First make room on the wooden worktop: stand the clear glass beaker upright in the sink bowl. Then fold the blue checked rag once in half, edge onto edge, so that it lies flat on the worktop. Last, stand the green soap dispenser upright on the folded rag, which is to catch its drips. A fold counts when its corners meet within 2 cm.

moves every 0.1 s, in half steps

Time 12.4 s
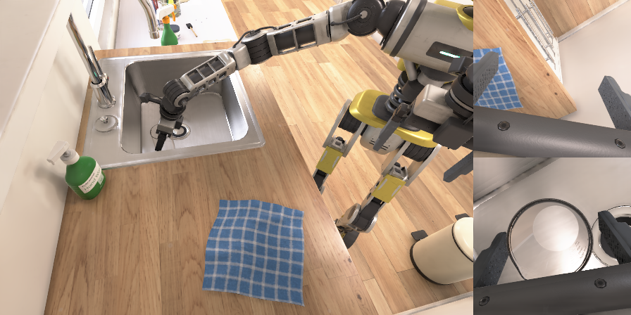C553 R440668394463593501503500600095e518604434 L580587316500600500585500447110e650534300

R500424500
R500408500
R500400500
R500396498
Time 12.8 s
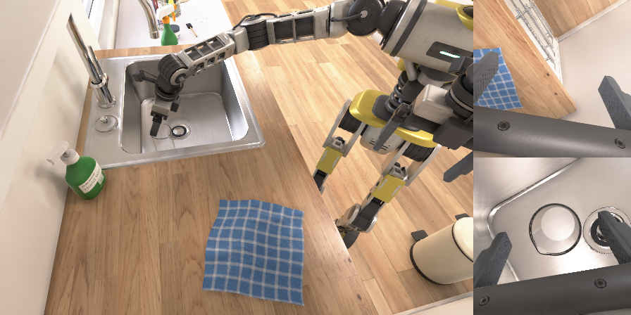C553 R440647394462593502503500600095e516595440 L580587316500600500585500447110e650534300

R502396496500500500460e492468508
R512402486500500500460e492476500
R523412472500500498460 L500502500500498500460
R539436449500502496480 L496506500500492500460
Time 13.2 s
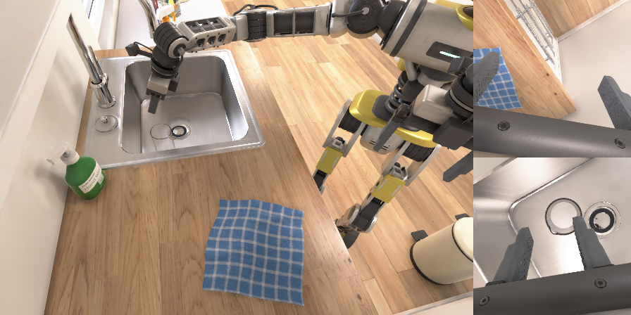C553 R444627390463593501504500600036e514589440 L580588316500600500586500448093e650534300

R553460431500504492500 L488512500502482502460
R562482419500504492500 L478526498504464502460
R564494417500502492500 L470538499504448502467
R564500417500502492500 L460546501504436504500
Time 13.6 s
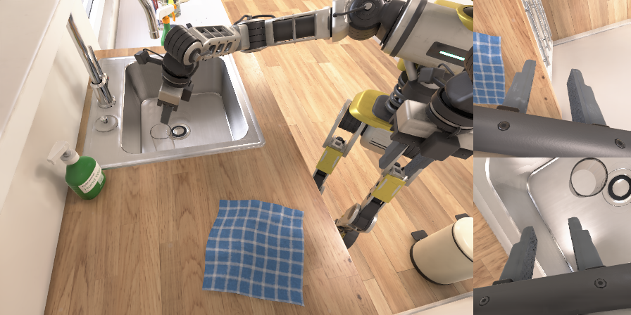C553 R457623372468595502506500600036e513593430 L575594316498600502597502477036e647536301

R564498417498502492500 L456550499506428504500
R566498417498502494500e497498448 L454552499506426506500e468512511
R566498417500502494500e495488448 L454552499506426506500
R564498419500502492500e495484444 L456550499506424504500
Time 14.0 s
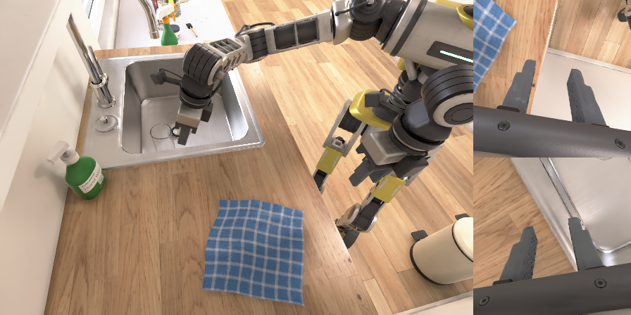C553 R472622354473596502507500600036e512593418 L565605316493600505595505532036e640539303

R564498417500504492500e497480442 L456552499506424504500
R564498417498504492500e501482440 L454552499504426506500
R564498419498502492500e505482436 L454550499504426506500
R564500419500502492500e509480434 L454550497506424504500
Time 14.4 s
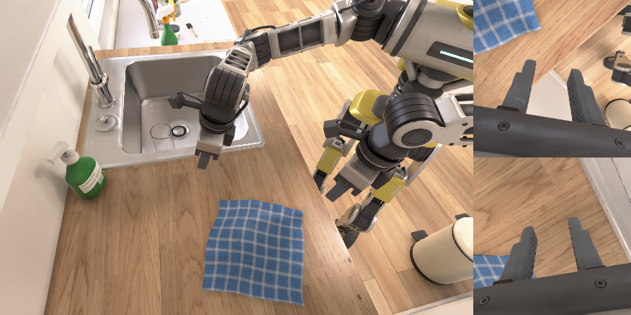C553 R486622336478598502510500600036e512589404 L555616315488599503562505578036e632543306

R562502419500502494500 L454552497506426504500
R557518427498502494500 L454552497508432506500
R547536441 L454548499508440506500
R529536461500502498500 L464536499506458504500
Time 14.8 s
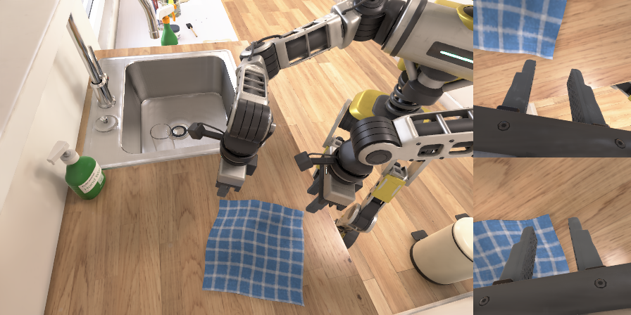C553 R497627322482598502511500599036e516589391 L545627315484599502519501598036e624551311

R518524480500500498500 L476522500504476502500
R508512492 L490508500502488502500
hold
hold
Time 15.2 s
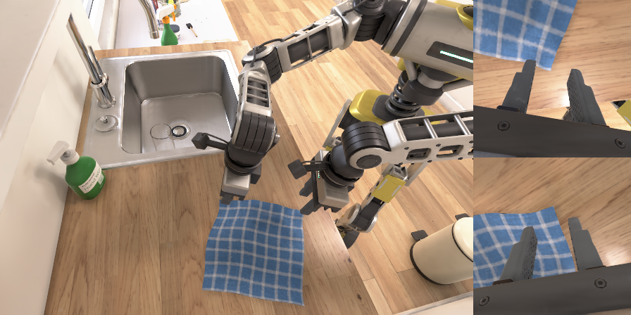C553 R498629320483598502511500599036e518591388 L543629315483598502511500599036e621554313

hold
R498508500 L498508500
R498518502 L498520500
R496532502 L498534502e494530496
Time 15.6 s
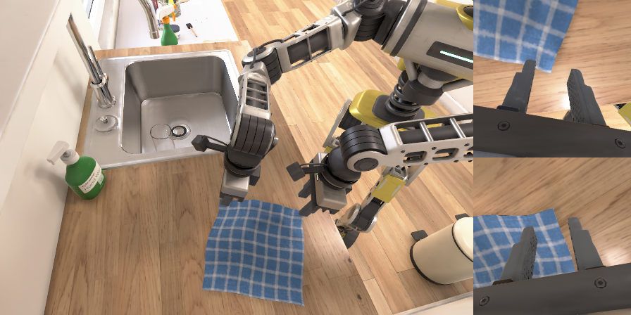C553 R498632320483598502511500599036e518591389 L543632315483598502511500599036e621555313

R494542502500502500500 L498540502e498544490
R496538502 L500538500e498534494
R498528502 L500528500
R500520502 L500520502
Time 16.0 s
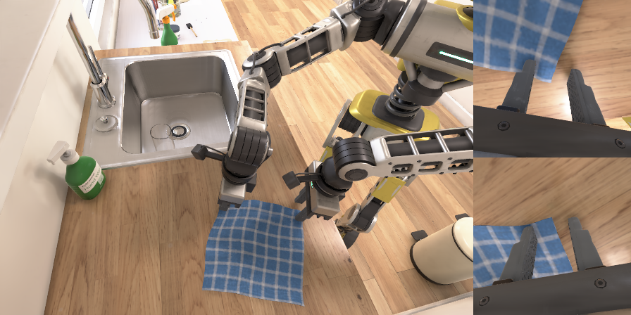C553 R497639321483598502512500599036e518594390 L542639315482598502511500599036e620562312

R500516500500500500493 L500516500500502500493
R500510498 L500510498
R500506498500500500492 L500506498500500498492
hold
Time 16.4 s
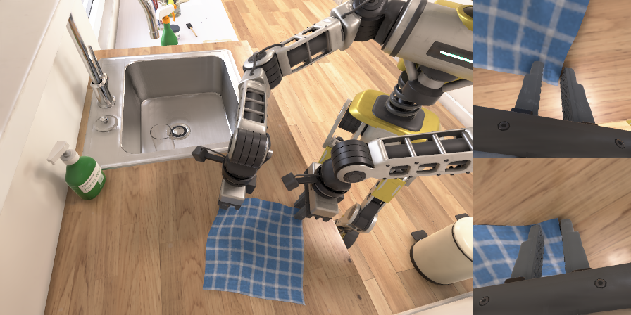C553 R497640320482598502512501599020e519595390 L542640315483599502512500599021e620563312

R500506498502500500490 L500506498500500500490
R500506496502500500490 L500506496502500500490
R498506498502500498495 L500506496502500500495
R498506498500500498495 L500506498500500500495
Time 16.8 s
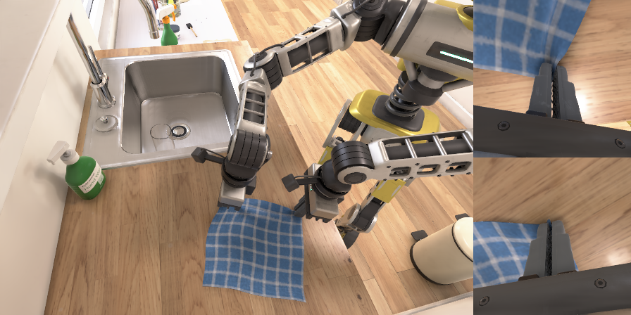C553 R497640320483599502512500599003e519595389 L542640314482598502512500599003e620563312

R500506500500500500500
hold
L500506500502500498500
hold
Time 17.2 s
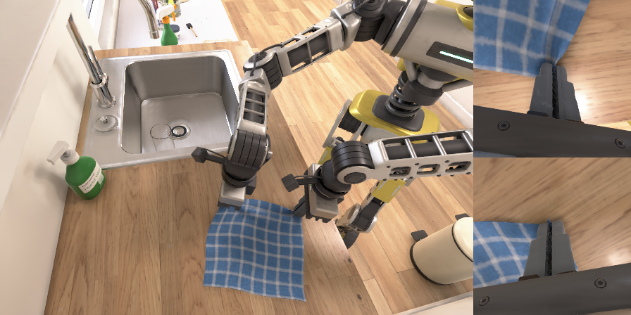C553 R497640320483598502512501599003e519595389 L542640314483598502512500599003e620563312

hold
R500496508 L502496506
R502486516 L504488516
R507480534 L507482536500500502500
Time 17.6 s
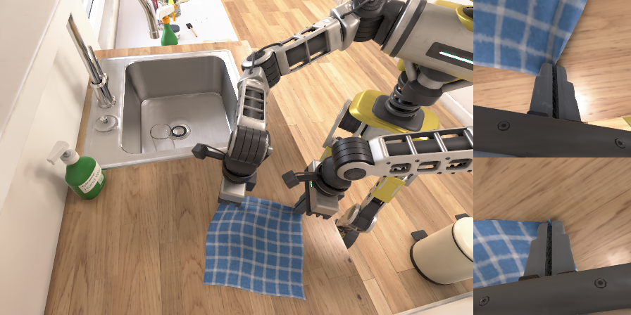C553 R498638322483598502512500599003e518595391 L543639317483598502512500599003e620562312

R513482552 L511482554
R513488570 L515486568500500502500
R516492576 L516490576500500504500
R516492580 L518492578
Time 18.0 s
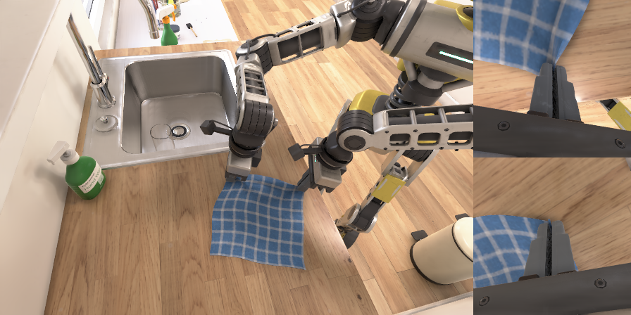C553 R501636337482598502512501599003e514595405 L546636332480598502512501599003e621554313

R515490572 L517490572502500504500
R509478534 L507478532e508490494
R502464488e496480482 L498464488502500502500e516498482
R495456452e495468450 L493456452502500502500e522494478
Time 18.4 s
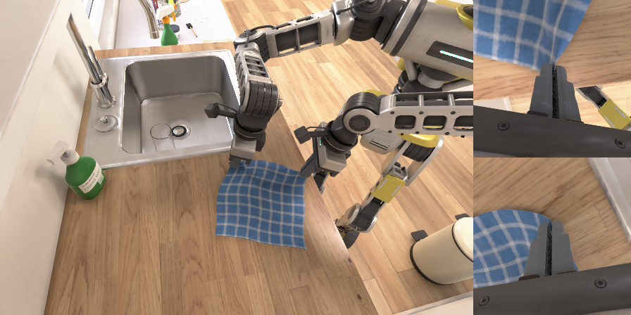C553 R502630341483598502512500599003e512593412 L547630336478598503512500599003e622551313

R491456440e497460436 L491454438500500502500e522494478
R491458434e503460432 L489458432500500502500
R491466434e507462434 L489468434500500502500
R491480446e509474448 L491482446500500502500
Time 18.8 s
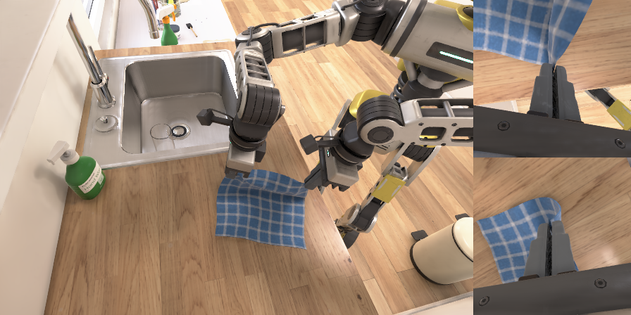C553 R500622327483599502512500599003e512584398 L545622322476597503512500599003e626551308

R493492464 L493494464
R498500482 L498500482
hold
hold
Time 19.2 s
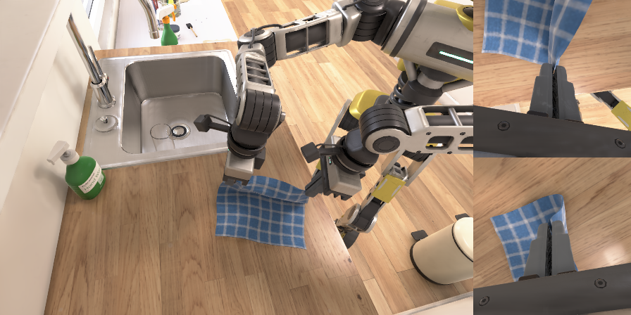C553 R500621324483598502512500599003e514583393 L544621318476597503512500599003e627552307

hold
hold
R498506494 L498506492
R496514484 L498512484500500502500
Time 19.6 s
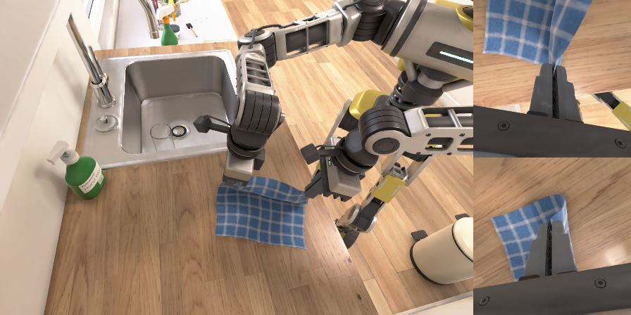C553 R499622323483598502512500599003e514583393 L544622317476597503512500599003e627552307

R493524468 L497524470
R491532458 L495532456
R489536452 L495536450
R489536452 L495536452500500502500
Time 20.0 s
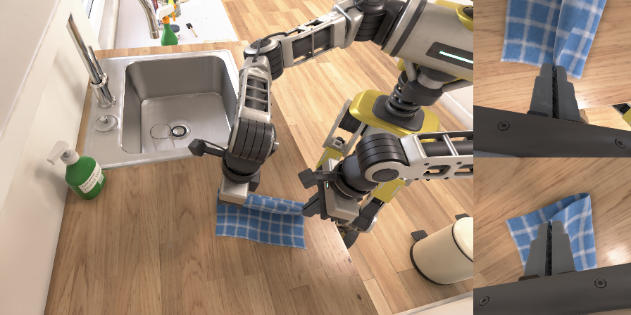C553 R497629314483599502512500599003e518584385 L543629308475597503512500599003e627558306

R491532458 L495534456
R493528464 L495530462
R493524474 L495522474
R496516482 L498516484
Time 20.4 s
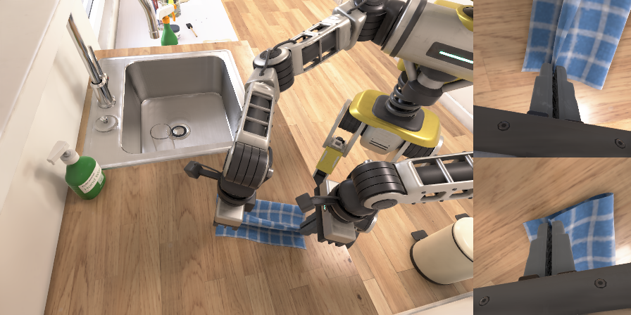C553 R496635307483599502512500599003e523584376 L542635301475597503512500599003e626564306

R498508492 L500508492
hold
L500500498
R500500500
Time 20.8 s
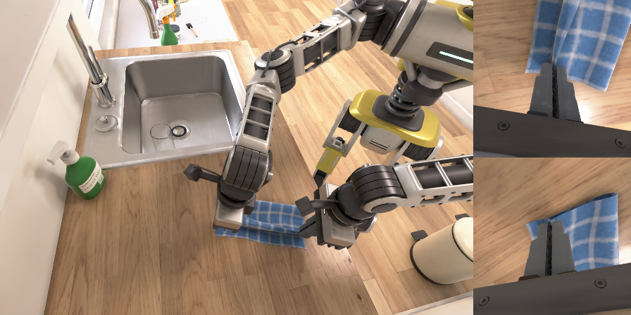C553 R496636306483598502512500599003e524585375 L542635300474597503512500599003e626565306

hold
hold
R498500494 L500500496
R498502486 L498502490
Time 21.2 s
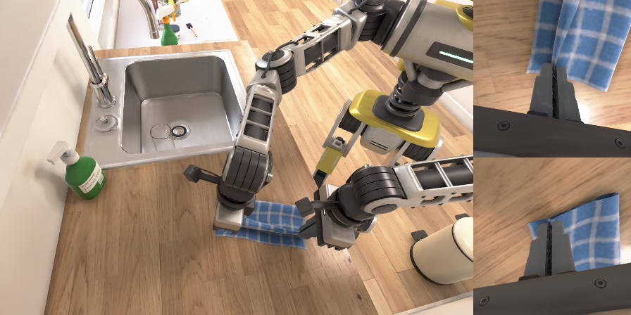C553 R496636305483599502512500599003e524584374 L542636299474597503512500599003e626565306

R498506480 L498506484
R498508480 L498508482
R498510486 L500510488
R498510492500500500519 L500510494500500500519
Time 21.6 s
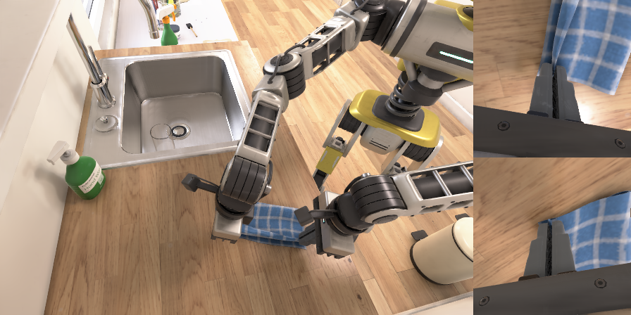C553 R495638302483599502512500599005e528583369 L542637296475597503512500599003e625568306

L500506496
R500502500
hold
R500500500500500500511 L500498500500500500511
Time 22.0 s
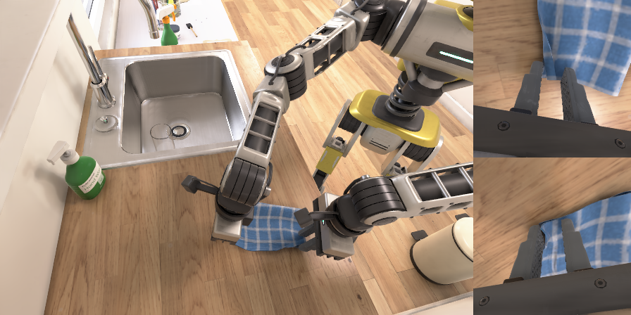C553 R495638302483599502512500599032e529583368 L541638296474597503512500599032e625568306

R500490500 L500490500
R500476500500500500527 L500476500500500500527
R500458500 L500458500
R500446500500500500510 L500446500500500500510
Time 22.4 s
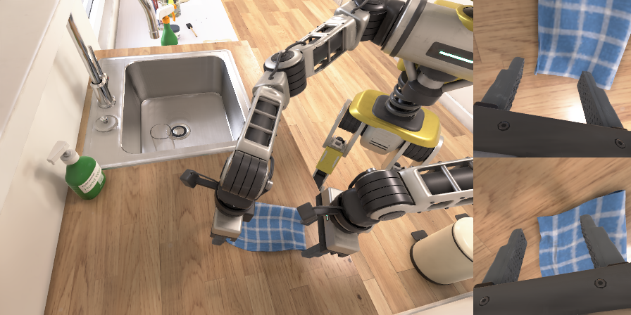C553 R495632302483599502512500599070e528581369 L541631296474597503512500599070e625566306

R500452500 L500454500
R500468500 L500470502
R500486500 L500484500
hold
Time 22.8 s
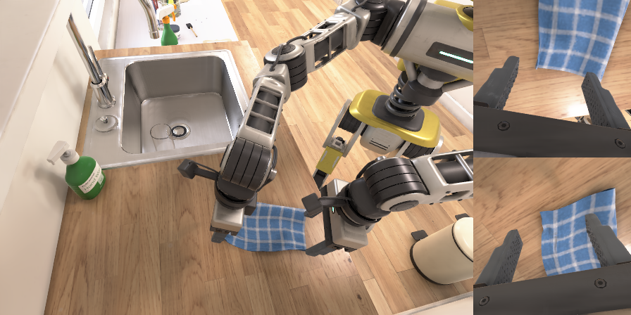C553 R495626302483599502512500599070e528578368 L542625296475597503512500599070e626562306

hold
hold
R490498504498496506500 L510496506500500500540
R474494513496492512500 L524490514
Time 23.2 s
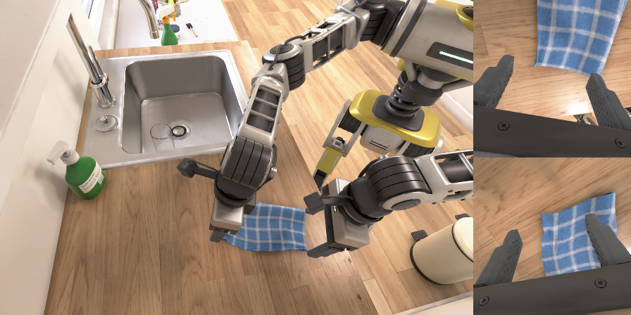C553 R493625302480598501510501599070e527578369 L543625297475597503512500599095e627561305

R453490527492484520500 L548478523
R433486535489476528500 L569470533e565440465
R419482544487472536500 L577466536
R413478546485470540500 L575468536
